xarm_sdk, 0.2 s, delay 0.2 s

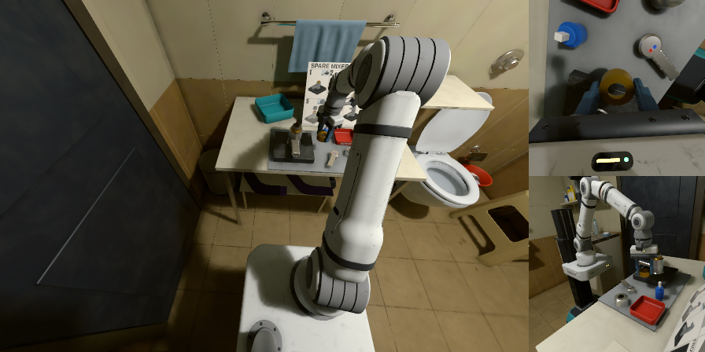R 625 -65 100, 0 1 -100, -90 -44 -1, 49. Base. Camera -3 155 622, 59 4 -80, 7 -100 0
arm.set_servo_cartesian([625.1, -65.2, 99.7, -179.7, 0.3, -64.1])
arm.set_gripper_position(381)
base.move(0.0, 0.0, 0.0)

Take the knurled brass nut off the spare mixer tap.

arm.set_servo_cartesian([624.9, -72.2, 36.0, -179.8, 0.4, -77.4])
arm.set_gripper_position(306)
